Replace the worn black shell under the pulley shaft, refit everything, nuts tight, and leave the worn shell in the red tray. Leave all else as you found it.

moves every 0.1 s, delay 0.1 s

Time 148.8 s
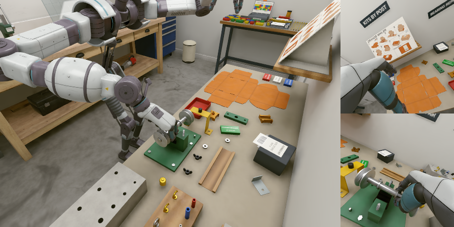C538 R497637387510598516584501445000t523557650i532572654m507557651e356564402 L573547539500600499409501541119t522514652i530370654m506370654e556561643

R503467498
R511471494
R519480488501499499500
R529489481
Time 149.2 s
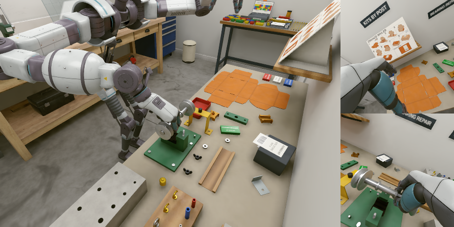C538 R500626385510598516584500446000t524557650i534571653m509557652e357563402 L572547539500600499409501541119t522514652i530370654m506370654e556561643

R535495477501499499500
R536499476501498499500e538504490
R534501477e536503492
R533510478500499498500e537504493
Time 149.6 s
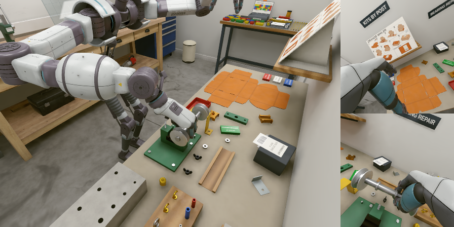C538 R515625375509598517585501448000t524557650i534571653m509557652e371565398 L573547539500600499409501541119t522514652i530370654m506370654e556561643

R533522479500499498500
R533532478500498498500
R534535477i496483494m498496498
R531534479501499498500
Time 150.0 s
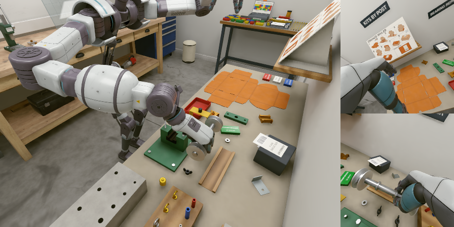C538 R529636366509598517587500450000t525557650i534571653m509557652e388568396 L573547539500600499409501541119t522514652i530370654m506370654e556561643

R526529482
R520523486i497480492m500496498
R515518490500499498500
R508514495
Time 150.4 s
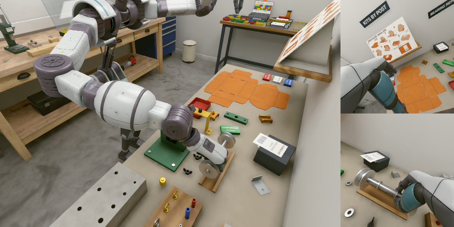C538 R540649359510598518587501451000t524558650i532573654m508557652e403575396 L573547539500600499409501541119t522514652i530370654m506370654e556561643

R504510497
hold
hold
Rt501529484
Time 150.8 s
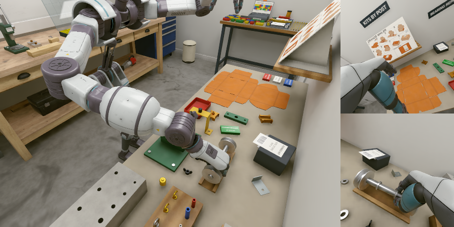C538 R542654358510598518588500452000t524558650i532572654m509557652e407578397 L573547539500600499409501541119t522514652i530370654m506370654e556561643

hold
R499497501
hold
R499499500502501499500
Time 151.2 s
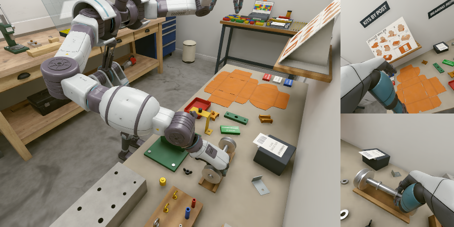C538 R542654358510598517587500452000t524558650i532572654m509558652e407578397 L573547539500600499409501541119t522514652i530370654m506370654e556561643

R500501499503502498500e500498500
R500504499503503498500t500528485m499497499
R500505500502502498500
R499508501
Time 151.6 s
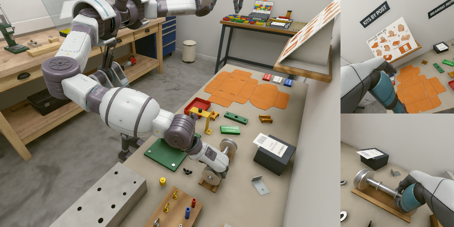C538 R542656357512597519586500449000t524558650i532572654m508558652e408578397 L573547539500600499409501541119t522514652i530370654m506370654e556561643

R499508501
R499505500500500499500
R499506501499500501500
R499507501497500502500t500529484m500499500
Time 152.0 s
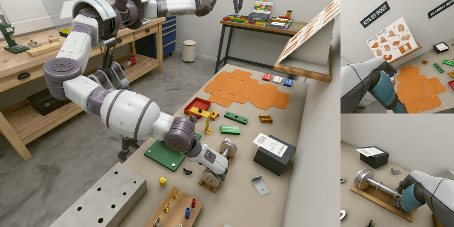C538 R542658357512597519586499449000t524558650i531573654m508557651e408579397 L572547539500600499409501541119t522514652i530370654m506370654e556561643

R499507501494500504500
R498506501492500505500
R498506500492500506500
R498508499493500505500t500514494i500490497m500499501
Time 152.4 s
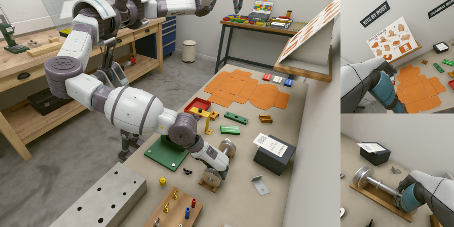C538 R542659358506599508586499449000t524559649i532572653m508557651e409578397 L573547540500600499409501541119t522514652i530370654m506370654e556561643

R498508499496500503500t500499500i500500501m500499499
Ri499501500m500500499
Rt499499500i499502501m500501499
Ri499502500m500502500
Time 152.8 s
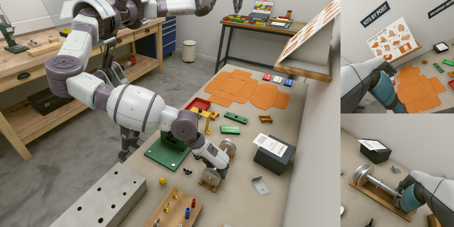C538 R542659358504600503586498449000t525556650i532572653m508557651e410577397 L572547540500600499409501541119t522514652i530370654m506370654e556561643

Rt499499500i500503501m500502500
Rt498495500i500508501m500507501
R498508498500500502500t497487502i501514502m500518502
Rt497482503i501520502m500523502
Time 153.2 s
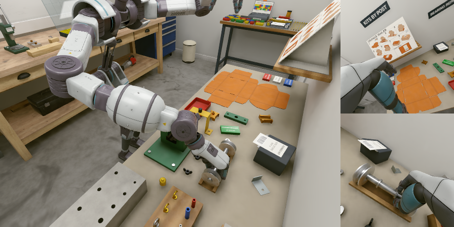C538 R542659357504600503586498449000t525555650i532573653m508559651e410577397 L572547540500600499409501541119t522514652i530370654m506370654e556561643

Rt497478503i502524502m501521503
Rt497475503i502525501m501517503
R499507498t496470504i503527502m501518505
Rt495466505i503529503m502520506
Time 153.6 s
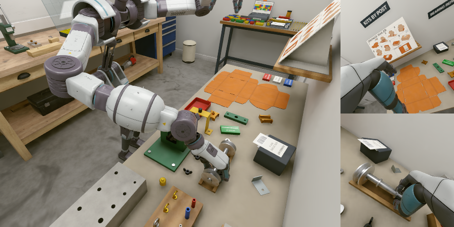C538 R542659357504600503586498449004t524551648i532578651m508573650e410577397 L572547540500600499409501541119t522514652i530370654m506370654e556561643

Rt495462506i504531504m502522507
Rt494458506i504533503m502524507
R500505498t494454506i504536504m502527508
Rt493449505i504538503m502529508
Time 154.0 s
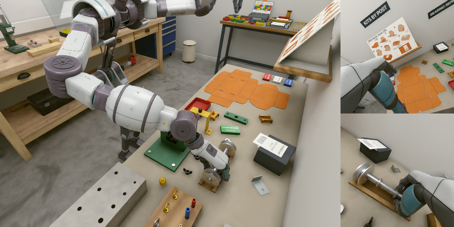C538 R542659357504600502586498448004t525551648i533578651m509574650e409577397 L572547540500600499409501541119t522514652i530370654m506370654e556561643

R500504498t493447505i504541503m502531509
R500502498t493446504i505544502m502533509
R500501498i505546502m501535509
R500502498t494448504i505547501m501534508
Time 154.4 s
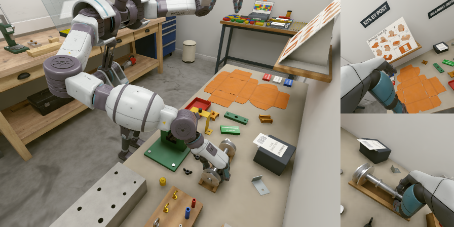C538 R542656357505600502585497448037t521533652i534595655m510587655e409577397 L572546540500600499409501541119t522514652i530370654m506370654e556561643

R500509499t501497500i499501499m500500501
R501508499t503509501i497487501m500494499
Rt503512500i497484501m500491498
Rt502509500i498488501m500491499
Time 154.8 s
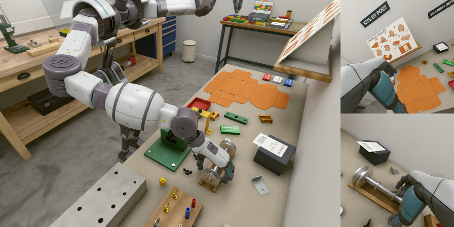C538 R542656357504600502586498449077t520507653i536615654m510594656e409576397 L572547540500600499409501541119t522514652i530370654m506370654e556561643

Rt501510500i499489500m500493499
Rt500511500i499489500m500494500
Rt500510500i500489500
Rt500510500i500489500
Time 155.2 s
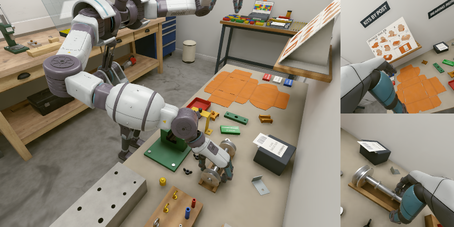C538 R542656357504600502586498449052t521520653i533598655m510587654e409576397 L572547540500600499409501541119t522514652i530370654m506370654e556561643

Rt500510500i500489500
Rt500503499i500498499m499497499
Rt501515496i499492498m499490497
R498501500t502527492i499487497m499482495
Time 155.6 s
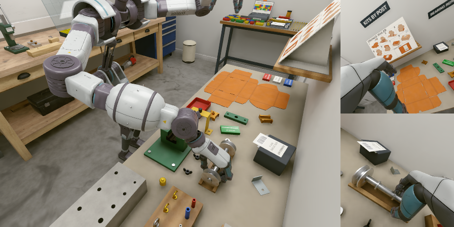C538 R542657357503600503586498449037t521529653i534589654m509585654e409576397 L572547540500600499409501541119t522514652i530370654m506370654e556561643

R499491500t503532491i498484497m499482495
R501476499t502528492m499489497e498489499
R502461499t499491503i501507503m500511503e497484498
R498456502500498500500t498479505i502512504m501518504e493484498
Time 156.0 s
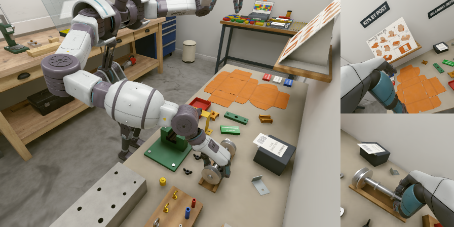C538 R542651357503600503586499449006t522548649i532577652m509572651e409575396 L573547539500600499409501541119t522514652i530370654m506370654e556561643

R494460506500494500500t499472504i503517502m501524503
R490470510500488500500t500478501i501514500m500517501
R485484515500481501500t500488500
R482489519500475501500t500493500i499508500m500506500
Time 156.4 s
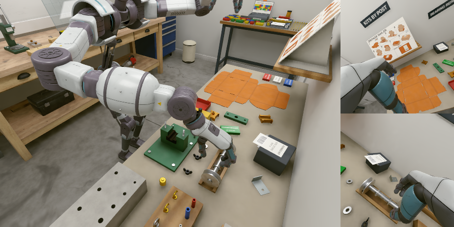C538 R539636360502600503592499460056t521520653i534595655m509597655e404569396 L572547540500600499409501541119t522514652i530370654m506370654e556560643

R479489524500471501500t500495500i500506500m500505500
R476488526500468501500
R476486527500467500500t500498500
R476487527500467500500e488497500
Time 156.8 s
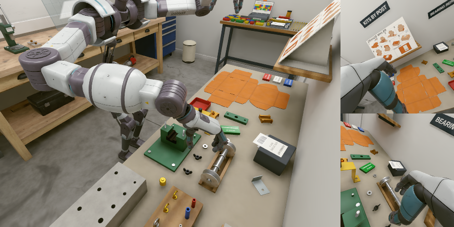C538 R531631368500600502600500496067t521514653i534601655m509602655e396569395 L573547539500600499409501541119t522514652i530370654m506370654e556561643

R476488527500467501500e492496500
R476489527501467501500
R477490527501467501500
R476494526500467501500
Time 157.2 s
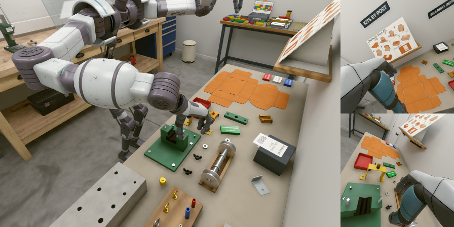C538 R519625381501600500588499548068t521514653i534602655m509602655e391568395 L572547539500600499409501541119t522514652i530370654m506370654e556561643

R477498526500468501500
R478501524501471501500
R481503521501474501500e503500500
R485509516500479501500e503501500
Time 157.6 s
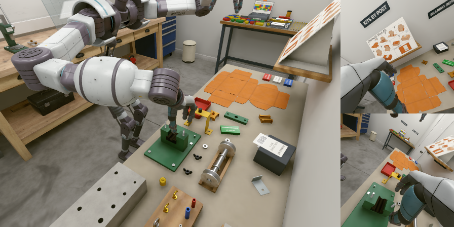C538 R510623391501600500558500581068t521514653i534602655m509602655e390569396 L572547539500600499409501541119t522514652i530370654m506370654e556561643

R490519511500486501500e504503500
R494527507501492501500
R498529503501496501500
R499526501
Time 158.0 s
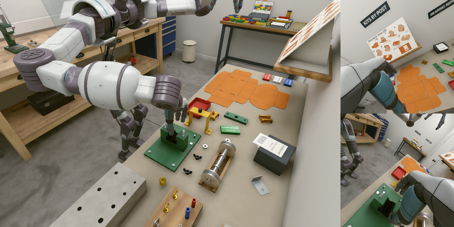C538 R506630395501600500543500590068t521514653i534602655m509602655e391570396 L572547539500600499409501541119t522514652i530370654m506370654e556561643

R500519500
R500510500
hold
hold
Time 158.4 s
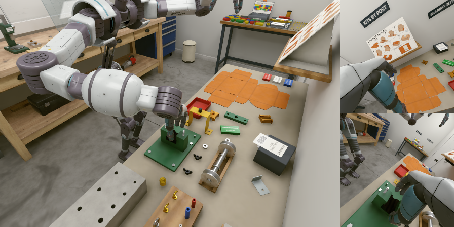C538 R506638396500600500542500591068t521514653i534602655m509602655e392572396 L572547539500600499409501541119t522514652i530370654m506370654e556561643

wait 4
R500501499
hold
hold
hold
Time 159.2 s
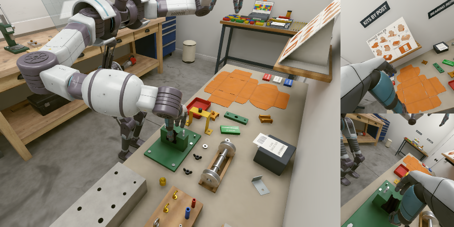C538 R506638395500600500542500591068t521514653i534602655m509602655e392573396 L572547539500600499409501541119t522514652i530370654m506370654e556561643

R500506500
R500511500500499501500
R500515500
R500515500
R500513500
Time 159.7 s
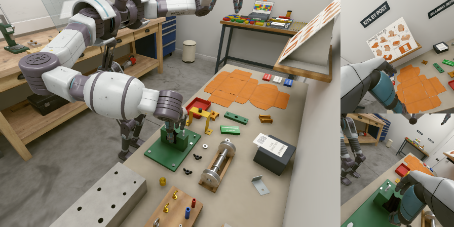C538 R506642395500600500541500591068t521514653i534602655m509602655e393574396 L572547539500600499409501541119t522514652i530370654m506370654e556561643

R499509500t500502500i500499500m500498500
R500504500t500506500i500495500m500494500
hold
Ri500495500m500494500
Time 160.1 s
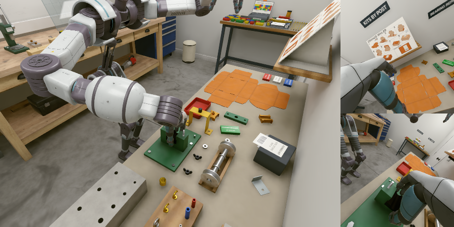C538 R506646395499600500541500591065t521515654i534601655m509600655e393575396 L572547539500600499409501541119t522514652i530370654m506370654e556561643

Rt500504500i500494500m500494500
Ri500494500m500494500
Rt500504500i500494500m500494500
Rt500499500i499500500m500494500
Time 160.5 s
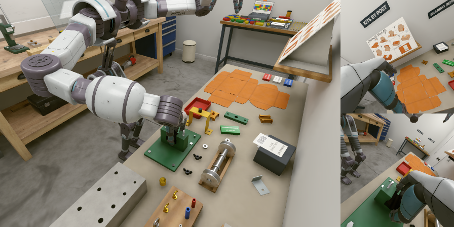C538 R506646396500600500541500591053t521520654i534595655m509593655e393575396 L572547539500600499409501541119t522514652i530370654m506370654e556561643

Rt500503499i499497499m500498499
Rt501512498i499493499m500495498
R499501499t501520497i499490498m500493497
Rt501521496i499489498m500491497
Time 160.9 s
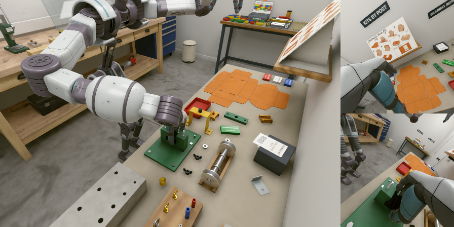C538 R506646396500600500541500591052t521520653i533594655m509590655e393575396 L572547539500600499409501541119t522514652i530370654m506370654e556561643

Rt501521496i499488498m499490497
hold
hold
R500494500m500490497
R500488500e499492499
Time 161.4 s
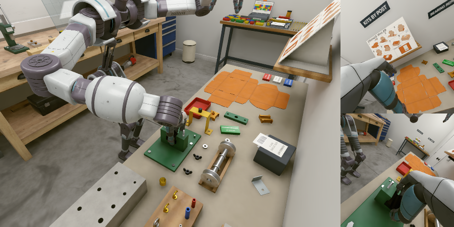C538 R506646395500600500541500591049t521522653i533593655m509590654e393575396 L573547539500600499409501541119t522514652i530370654m506370654e556561643

R500483499e498491499
R500481500
R500481500
R500481500
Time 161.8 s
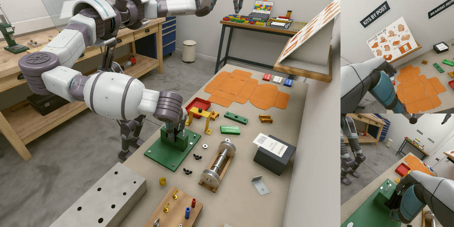C538 R506641395500600500541500591049t522522653i533594655m509590654e393573396 L573547539500600499409501541119t522514652i530370654m506370654e556561643

R500480500
R500476500500500500500
R500472501
R502470504
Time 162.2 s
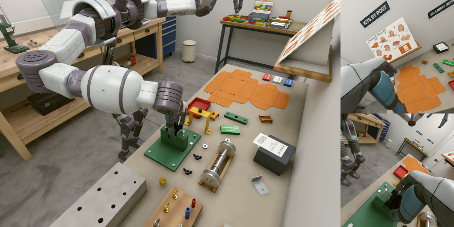C538 R506633395500600500541500591049t521522653i534593655m509590654e392571396 L573547539500600499409501541119t522514652i530370654m506370654e556561643

R506477513500501500500
R511488523
R517496534500502500500e507499500
R522498543500503500500e510499500
